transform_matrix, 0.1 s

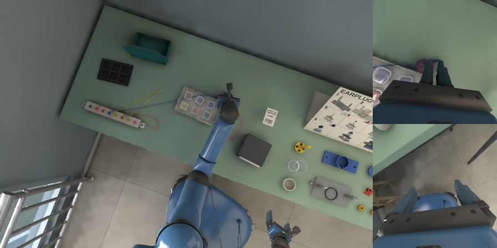R 298 -183 766, 48 7 -87, -2 -99 -10, 94. L 638 345 834, 45 20 -87, 40 -92 -1, 13. Base. Camera 303 349 2245, 8 6 -99, 57 -82 0
right matrix: 0.874 -0.025 0.484 0.298 -0.069 -0.995 0.073 -0.183 0.480 -0.098 -0.872 0.766; gripper: 0.094
left matrix: 0.799 0.395 0.453 0.638 0.340 -0.918 0.203 0.345 0.496 -0.008 -0.868 0.834; gripper: 0.013
base: 0.000 0.000 0.000

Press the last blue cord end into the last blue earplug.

right matrix: 0.874 -0.025 0.485 0.298 -0.069 -0.995 0.073 -0.183 0.480 -0.098 -0.872 0.766
left matrix: 0.799 0.395 0.454 0.638 0.339 -0.919 0.202 0.346 0.497 -0.008 -0.868 0.824
